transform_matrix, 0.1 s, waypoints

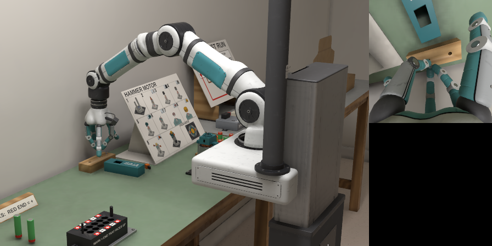R 744 -95 927, 2 0 -100, 94 35 2, 5, tips 0 -11 146, 102 -33 138, 6 8 147, -7 8 147, -102 -33 138. Base. Camera -582 1463 1594, 50 -82 -27, -85 -52 0
matrix: -0.349 0.937 0.023 0.744 0.937 0.349 0.003 -0.095 -0.006 0.023 -1.000 0.927; gripper: 0.005; thumb: 0.000 -0.011 0.146; index: 0.102 -0.033 0.138; middle: 0.006 0.008 0.147; ring: -0.007 0.008 0.147; little: -0.102 -0.033 0.138
base: 0.000 0.000 0.000

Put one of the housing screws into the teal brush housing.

matrix: -0.384 0.905 0.182 0.712 0.920 0.392 -0.006 -0.065 -0.076 0.165 -0.983 0.962; gripper: 0.000; thumb: 0.000 -0.009 0.145; middle: 0.004 0.005 0.145; ring: -0.005 0.006 0.145; little: -0.106 -0.034 0.134
base: 0.000 -0.001 0.000
